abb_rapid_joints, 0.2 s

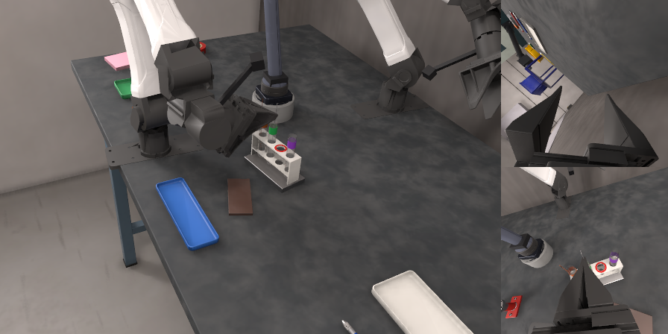R joints 11 -22 148 48 31 100, 201 -101 130, -11 85 -52, 99 10 -5, 0. L joints -39 -39 145 34 46 -2, 287 333 117, 79 -25 -56, -9 85 -52, 75. Camera 903 -455 614, -72 33 -61, 37 93 5
T_ROB_R: MoveAbsJ [11.1,-21.8,148.0,47.6,31.3,100.4], vmax, fine, tool0;
T_ROB_R: g_MoveTo 0.0;
T_ROB_L: MoveAbsJ [-39.0,-38.8,145.4,34.4,46.2,-2.0], vmax, fine, tool0;
T_ROB_L: g_MoveTo 75.0;

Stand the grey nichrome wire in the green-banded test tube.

T_ROB_R: MoveAbsJ [11.1,-21.5,148.3,47.0,31.3,100.4], vmax, fine, tool0;
